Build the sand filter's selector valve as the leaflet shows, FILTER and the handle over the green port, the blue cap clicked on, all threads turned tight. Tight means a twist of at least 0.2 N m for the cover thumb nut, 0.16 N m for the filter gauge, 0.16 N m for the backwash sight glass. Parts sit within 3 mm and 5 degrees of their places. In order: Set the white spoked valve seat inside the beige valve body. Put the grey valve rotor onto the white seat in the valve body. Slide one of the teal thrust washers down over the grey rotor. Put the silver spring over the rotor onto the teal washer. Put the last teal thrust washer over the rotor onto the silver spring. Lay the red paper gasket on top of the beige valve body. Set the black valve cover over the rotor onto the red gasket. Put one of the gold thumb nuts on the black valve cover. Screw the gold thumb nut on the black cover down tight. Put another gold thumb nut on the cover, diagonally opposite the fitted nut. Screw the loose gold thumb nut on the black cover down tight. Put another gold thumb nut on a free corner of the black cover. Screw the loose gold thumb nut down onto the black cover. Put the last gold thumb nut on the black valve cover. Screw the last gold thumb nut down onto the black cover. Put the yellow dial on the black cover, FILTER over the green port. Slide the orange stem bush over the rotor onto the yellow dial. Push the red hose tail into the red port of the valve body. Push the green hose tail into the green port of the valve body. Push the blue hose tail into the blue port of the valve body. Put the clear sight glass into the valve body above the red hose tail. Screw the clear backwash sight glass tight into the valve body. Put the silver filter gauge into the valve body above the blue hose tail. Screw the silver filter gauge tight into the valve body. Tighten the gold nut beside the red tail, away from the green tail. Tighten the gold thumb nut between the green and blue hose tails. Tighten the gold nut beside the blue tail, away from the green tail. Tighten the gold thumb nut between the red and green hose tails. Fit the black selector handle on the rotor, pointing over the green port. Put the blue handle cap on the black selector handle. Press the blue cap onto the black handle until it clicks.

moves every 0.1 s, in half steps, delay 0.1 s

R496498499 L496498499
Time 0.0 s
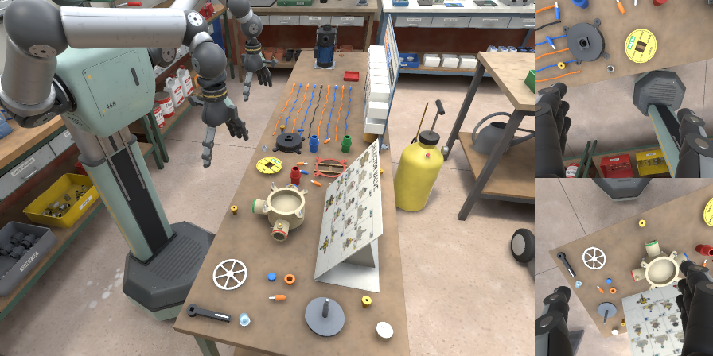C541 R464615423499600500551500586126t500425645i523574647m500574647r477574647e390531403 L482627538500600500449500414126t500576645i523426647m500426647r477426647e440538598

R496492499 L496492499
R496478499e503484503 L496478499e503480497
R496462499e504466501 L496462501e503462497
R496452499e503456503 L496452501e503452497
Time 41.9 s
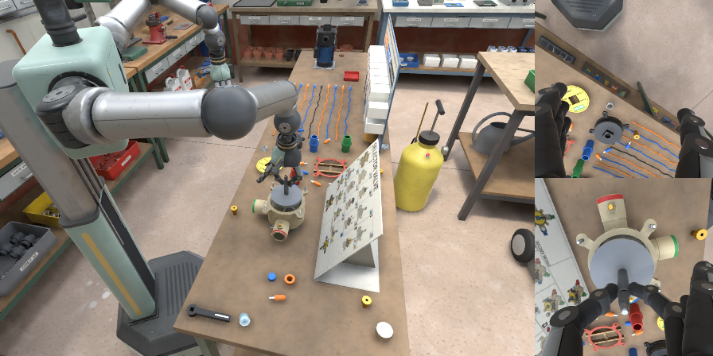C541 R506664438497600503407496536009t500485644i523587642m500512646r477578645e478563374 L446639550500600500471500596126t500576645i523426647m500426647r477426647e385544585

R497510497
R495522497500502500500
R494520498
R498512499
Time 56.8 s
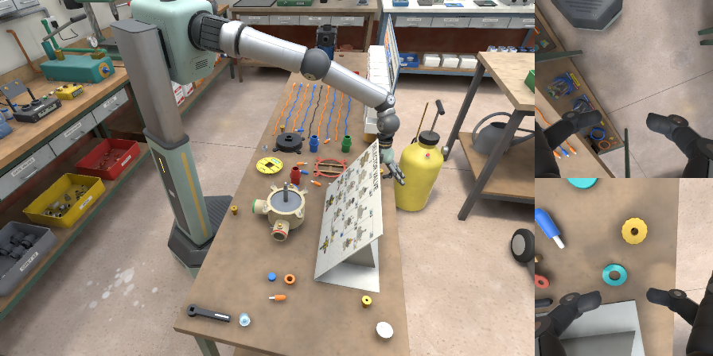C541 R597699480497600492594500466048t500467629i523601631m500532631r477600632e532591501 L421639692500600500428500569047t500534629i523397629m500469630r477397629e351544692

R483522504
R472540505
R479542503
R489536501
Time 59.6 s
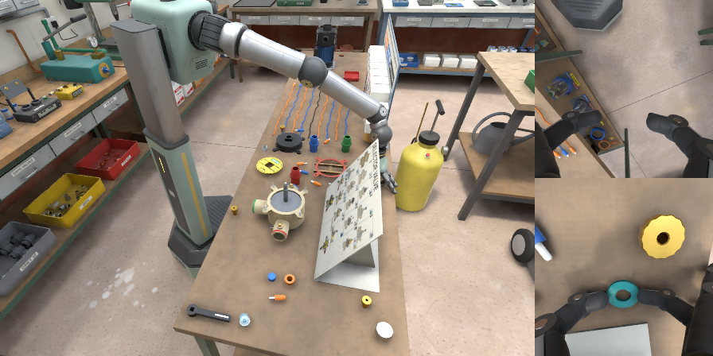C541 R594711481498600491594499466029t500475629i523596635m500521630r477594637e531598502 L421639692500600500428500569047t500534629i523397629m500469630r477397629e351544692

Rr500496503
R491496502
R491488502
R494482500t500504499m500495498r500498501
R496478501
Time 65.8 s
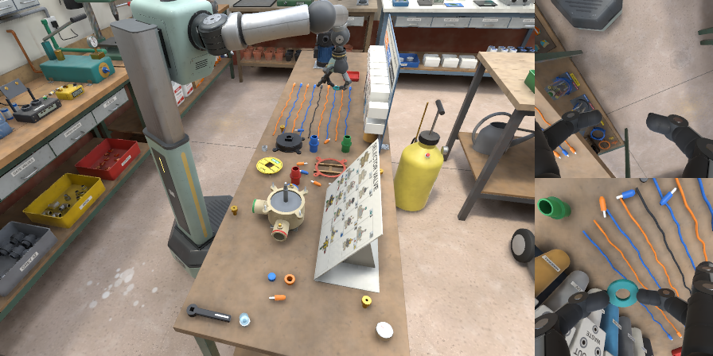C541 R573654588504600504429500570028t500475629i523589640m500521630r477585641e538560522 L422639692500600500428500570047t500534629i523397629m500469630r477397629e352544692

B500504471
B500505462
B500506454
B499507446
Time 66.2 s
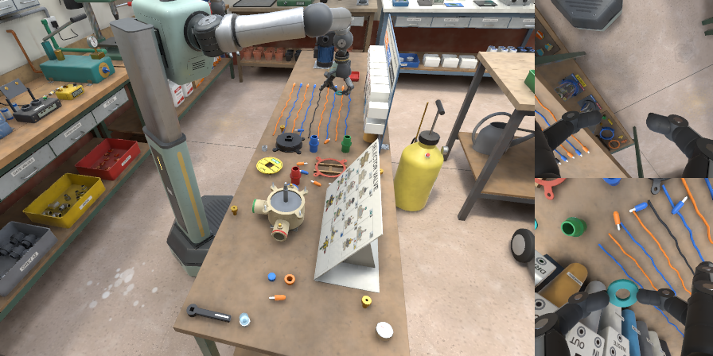C541 R573654572504600504436500577028t500475629i523589640m500521630r477585641e534560512 L433639690500600500435500576047t500534629i523397629m500469630r477397629e361544696

B499508440
B500509433
B500510429
B500510424
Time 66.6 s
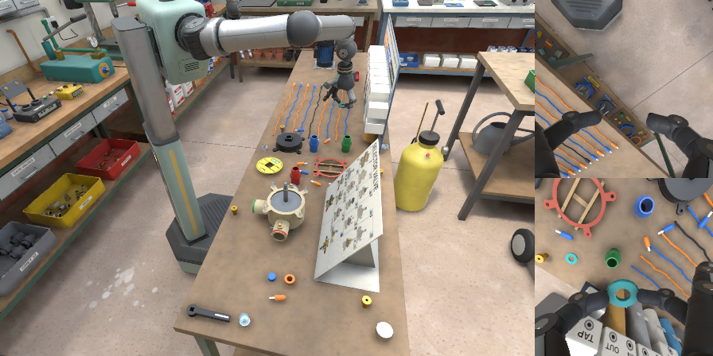C541 R570654542505600503451500587028t500475629i523589640m500521630r477585641e521560490 L455639683500600500451500587047t500534629i523397629m500469630r477397629e384544703

B500511421
B500511419
R496498499 B500511418
B500511418
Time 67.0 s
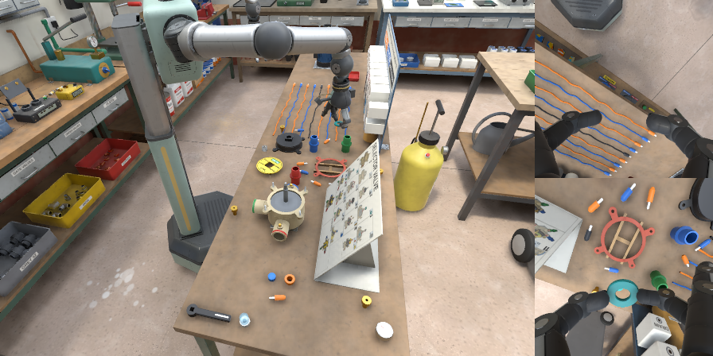C541 R559654505505600502473500596028t500475629i523589640m500521630r477585641e499560467 L480639670500600500473500596047t500534629i523397629m500469630r477397629e415544705

B500511420
B499510423
B500509428
B500509430
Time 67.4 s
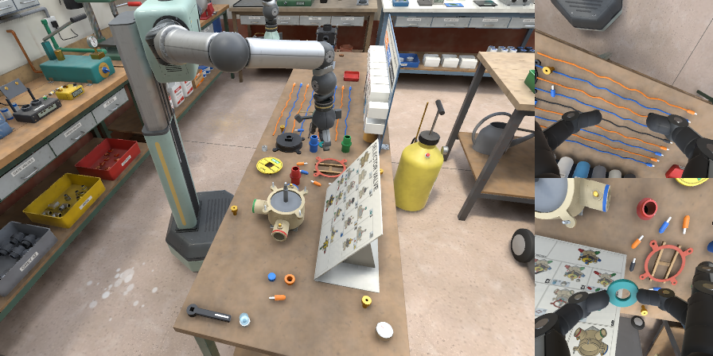C541 R538654471506600500497500600028t500475629i523589640m500521630r477585641e471560449 L501639650500600500496500600047t500534629i523397629m500469630r477397629e447544700

B500509436
B499508444
B500506453
B500505460
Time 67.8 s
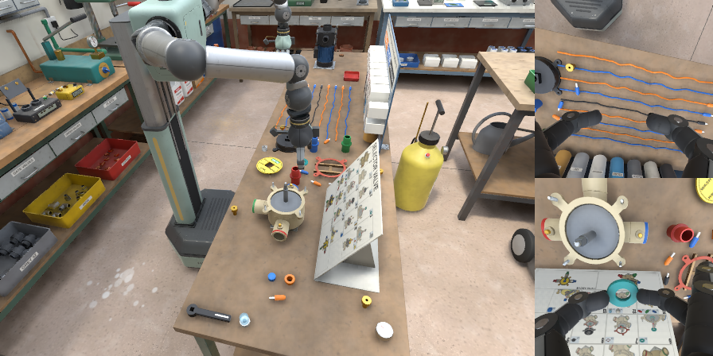C541 R518654449506600499515500599028t500475629i523589640m500521630r477585641e446560439 L514639632500600500514500599047t500534629i523397629m500469630r477397629e471544690

B500504468
B499503477
B500502487
hold
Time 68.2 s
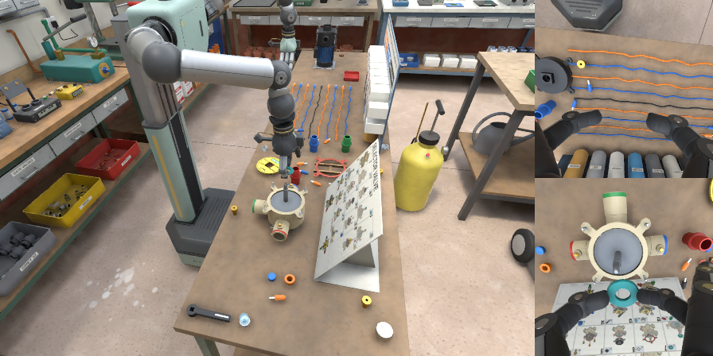C541 R507654440506600499524500597028t500475629i523589640m500521630r477585641e432560436 L518639623500600500523500597047t500534629i523397629m500469630r477397629e482544683

hold
hold
hold
hold
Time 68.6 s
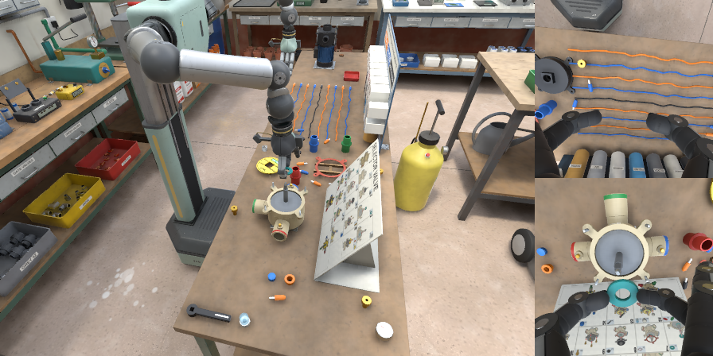C541 R506654440506600499524500597028t500475629i523589640m500521630r477585641e432560436 L519639623500600500523500597047t500534629i523397629m500469630r477397629e483544683

R495504497
R494512492
R496522493502502501500
R499526498
R498524501500500500500
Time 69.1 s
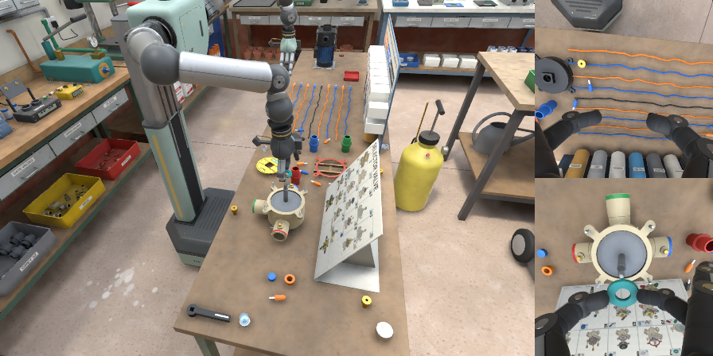C541 R506657439505600499524499597028t500475629i523589640m500521630r477585641e431562436 L519639623500600500523500597047t500534629i523397629m500469630r477397629e483544683

R498518501
R498510501
hold
hold
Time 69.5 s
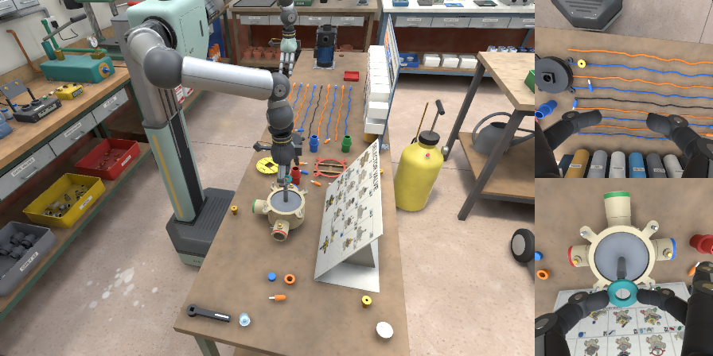C541 R506661439505600499524499597028t500475629i523589640m500521630r477585641e432564436 L519639623500600500523500597047t500534629i523397629m500469630r477397629e483544683

R496504501
R492508500499500502500
R492506500
hold
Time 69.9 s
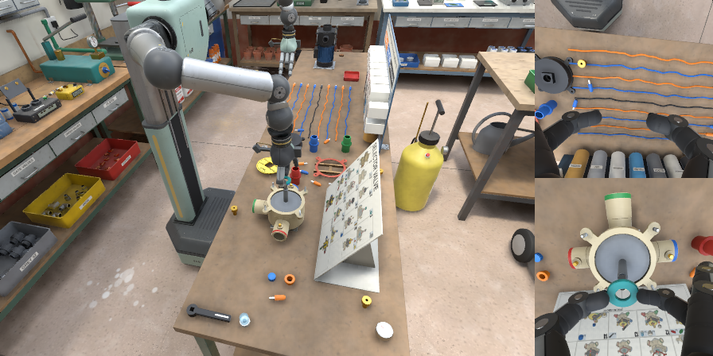C541 R505662439504600499524500597028t500475629i523589640m500521630r477585641e432564436 L519639623500600500523500597047t500534629i523397629m500469630r477397629e483544683

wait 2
R500500500
R500506500501500498500
R499516502
R498526501
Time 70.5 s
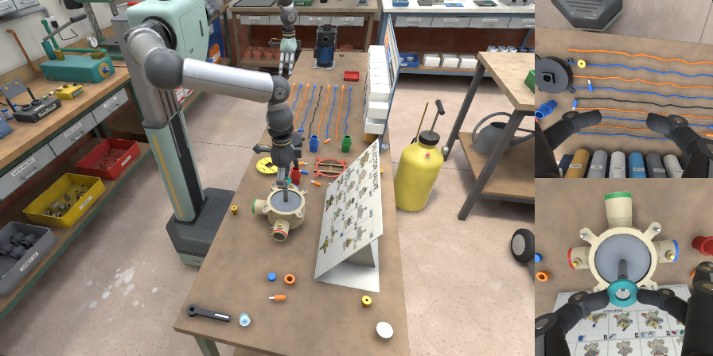C541 R505663439505600499524499597028t500475629i523589640m500521630r477585641e432565436 L519639623500600500523500597047t500534629i523397629m500469630r477397629e483544683

R498530501
R498528501
R498522501
R498514499
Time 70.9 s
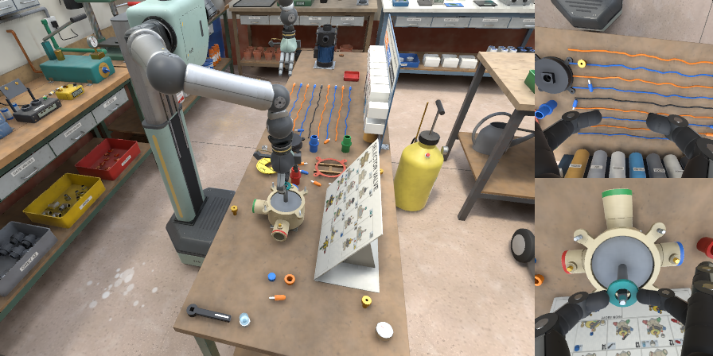C541 R505670439505600499524499597028t500475629i523589640m500521630r477585641e433568436 L519639623500600500523500597047t500534629i523397629m500469630r477397629e483544683

R498510499
R498508501
hold
hold
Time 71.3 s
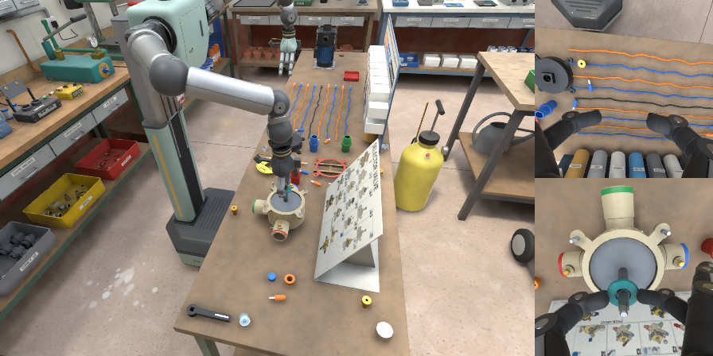C541 R505673439505600499524499597028t500475629i523589640m500521630r477585641e434569436 L519639623500600500523500597047t500534629i523397629m500469630r477397629e483544683

hold
R498498501
R498502501
R498514501
R498526499
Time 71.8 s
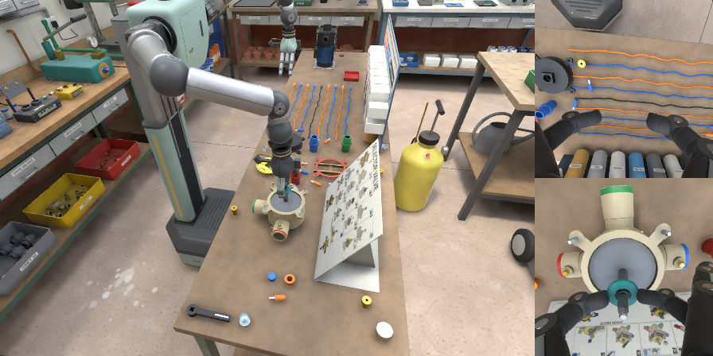C541 R505673439505600499524499597028t500475629i523589640m500521630r477585641e434569436 L519639623500600500523500597047t500534629i523397629m500469630r477397629e483544683

R498534499
R498534501
R498534501e517512506
R498532501
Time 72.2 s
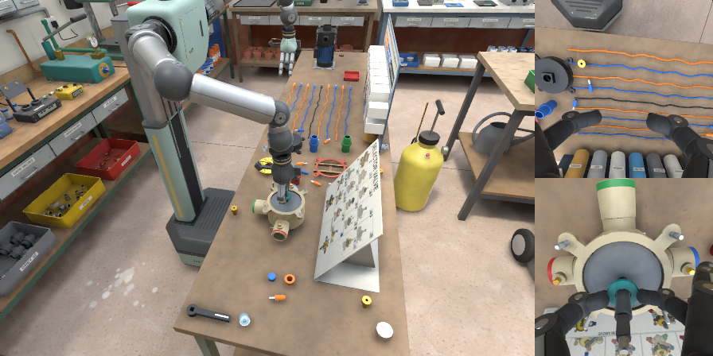C541 R505681439505600499524499597028t500475629i523589640m500521630r477585641e435573437 L519639623500600500523500597047t500534629i523397629m500469630r477397629e483544683

R499520502
R498510501
R498506501
R498504499t500502500i500503498m500496498
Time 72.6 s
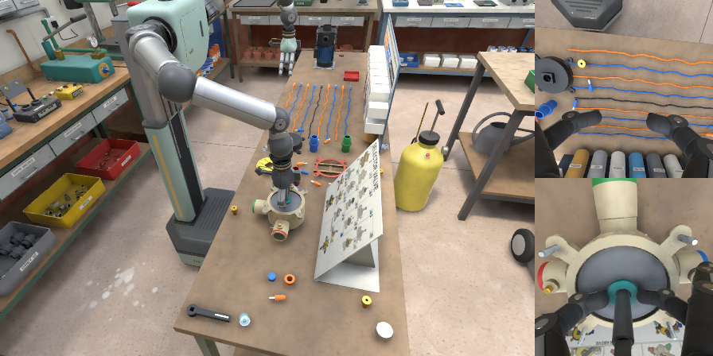C541 R505685439505600499524499597028t500475629i523589640m500521630r477585641e437574438 L519639623500600500523500597047t500534629i523397629m500469630r477397629e483544683

Rt500501500i500501499m500499499
R498500501t500499500i500501500m500501500
hold
Rt500498500m500501500
Rt500498500i500501500m500502500
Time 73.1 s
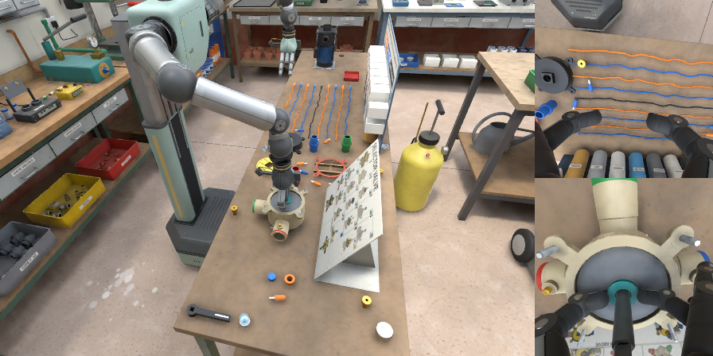C541 R505686439505600499524499597029t500475629i523589640m500522630r477585641e437575438 L519639623500600500523500597047t500534629i523397629m500469630r477397629e483544683

Rt500496500m500504500
Rt500494500i500504497m500508500r500506497
Rt500495500i500506495r500511493
Ri500506496r500513491
